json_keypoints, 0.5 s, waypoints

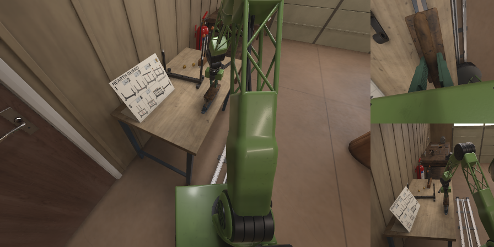R 836 -61 857, 7 -12 -99, -51 -86 7, 21. Base. Camera 15 190 1487, 62 -4 -78, -6 -100 0
{"arm": {"points": [828.3, -45.7, 976.1, 846.8, -43.0, 855.8, 825.7, -78.3, 858.9]}, "base": [0.0, 0.0, 0.000]}

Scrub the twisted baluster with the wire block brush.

{"arm": {"points": [781.1, -17.1, 972.2, 793.5, -23.5, 852.6, 783.3, -40.6, 854.1]}, "base": [0.2, -0.1, -0.001]}
